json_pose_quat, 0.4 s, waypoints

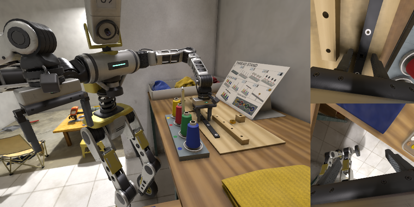R 310 -348 1037, 0 0 -100, 0 -100 0, 110. L 430 249 828, 0 0 -100, -74 -68 0, 46. Base. Camera 681 -445 1208, -60 72 -35, 79 61 -9
{"right": {"position": [0.310, -0.348, 1.037], "rotation": [0.000, 1.000, 0.000, 0.000], "gripper": 0.110}, "left": {"position": [0.430, 0.249, 0.828], "rotation": [0.000, -0.915, 0.402, 0.001], "gripper": 0.046}, "base": [0.000, 0.000, 0.000]}

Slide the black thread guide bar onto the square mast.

{"right": {"position": [0.310, -0.347, 1.037]}, "left": {"position": [0.430, 0.249, 0.823], "rotation": [-0.001, -0.916, 0.400, 0.000], "gripper": 0.006}}
